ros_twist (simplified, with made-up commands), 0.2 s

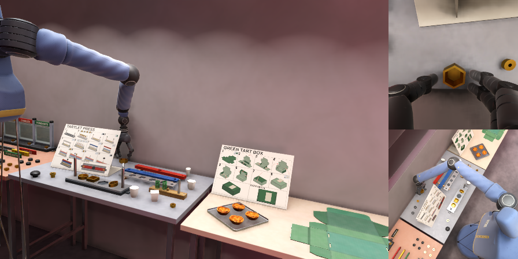R 916 -287 849, 5 -1 -100, 20 98 0, 64, tips 0 -44 176, 15 42 178, -15 43 178. Base. Camera -900 -1172 1419, 96 20 -17, 22 -97 7

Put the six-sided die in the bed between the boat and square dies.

twist: {linear: {x: -0.001, y: 0.000, z: -0.065}, angular: {x: -0.01, y: 0.00, z: 0.07}}
gripper: {position: 0.065}
thumb: {thumb_x: 0.000, thumb_y: 0.000, thumb_z: 0.000}
index: {index_x: 0.000, index_y: 0.000, index_z: 0.000}
middle: {middle_x: 0.000, middle_y: 0.000, middle_z: 0.000}
cmd_vel: {linear: {x: 0.000, y: 0.000}, angular: {z: 0.00}}
